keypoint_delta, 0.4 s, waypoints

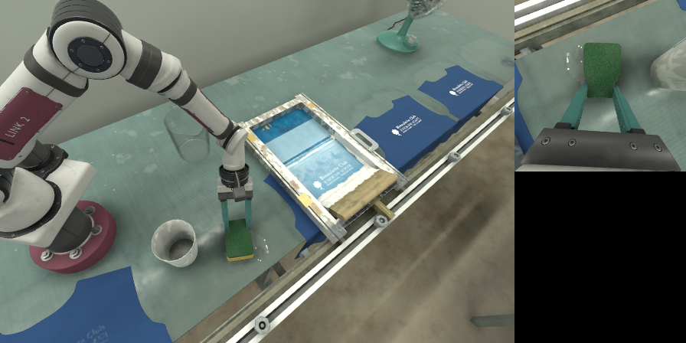R -23 600 230, 5 88 -46, -99 0 -11, 44. Camera 619, 4 83 56, 100 -5 0

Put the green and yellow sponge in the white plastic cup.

R513500503497500502506500503
